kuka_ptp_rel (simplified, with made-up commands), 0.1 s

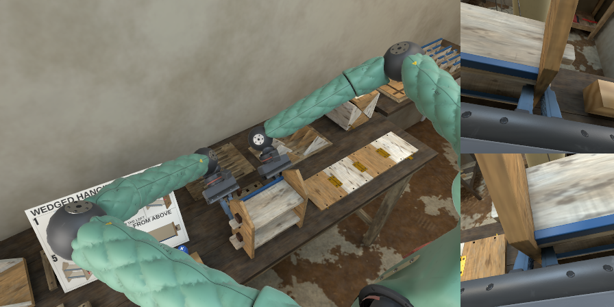R joints 92 31 -122 99 132 -86 54, 593 -113 118, -77 -1 -64, 0 100 -2, 12. L joints 87 31 -115 95 -46 92 -127, 605 99 128, -82 -2 -57, 0 100 -4, 12. Torso joints 787. Base. Camera 97 416 1045, 59 -36 -72, -54 -84 -3

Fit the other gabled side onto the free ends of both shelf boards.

R: GRIP(0.0)
L: GRIP(0.2)
